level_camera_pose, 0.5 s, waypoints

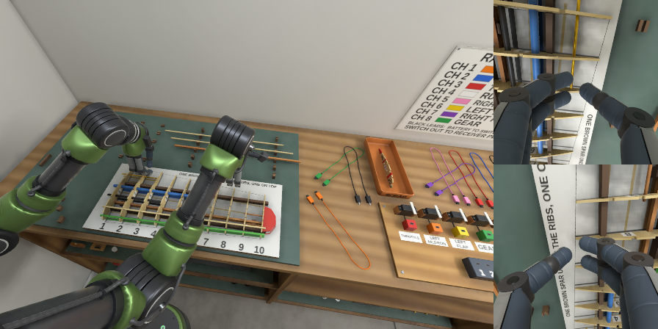R -13 559 386, -3 100 -6, -12 -7 -99, 8, tips 0 -13 146, 12 12 147, -12 12 147. L -289 560 420, -2 100 -4, 13 4 99, 7, tips 0 13 146, 12 -11 147, -12 -12 147. Base. Camera 650, 3 79 62, 100 -4 0
R497640347497600494488493401008t500500500i500500500m500500500 L428640355498600496513504599007t500500500i500500500m500500500 B500500500

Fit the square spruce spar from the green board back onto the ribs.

R509642381498600493486493401007m500499500 L446642390500600499514501599007
